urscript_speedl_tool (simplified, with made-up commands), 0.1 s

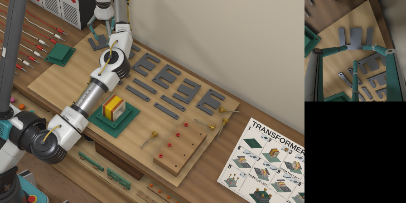R -125 1476 1439, 0 100 -1, 100 0 -8, 55, tips 0 -34 199, 30 17 199, -29 17 200. Base. Camera 2343, 5 80 59, 100 -6 0

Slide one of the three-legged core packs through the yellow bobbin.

speedl(in_tool([0.003, 0.001, 0.010, 0.00, 0.00, 0.00]), a=5)
rq_move(173)
set_thumb([0.000, 0.000, 0.000])
set_index([0.000, 0.000, 0.000])
set_middle([0.000, 0.000, 0.000])
set_base([0.000, 0.000, 0.00])
